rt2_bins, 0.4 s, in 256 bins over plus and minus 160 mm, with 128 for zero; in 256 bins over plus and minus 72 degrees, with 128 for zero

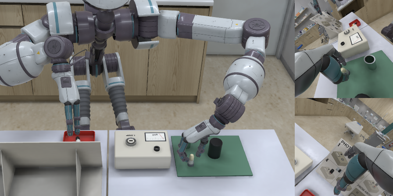R 610 -198 986, 0 0 -100, 100 0 0, 119, tips 21 -14 152, 30 130 154, 6 130 155. L 680 251 791, 0 -1 -100, -4 100 -1, 33, tips 21 -32 154, 30 -85 155, 5 -85 155. Camera 1825 -279 1935, -78 23 -58, 25 97 5

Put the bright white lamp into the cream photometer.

0 128 128 128 128 128 128 0 128 128 128 128 128 128 128 128 128 128 128 125 128 128 128 188 128 125 128 128 130 128 128 129 128
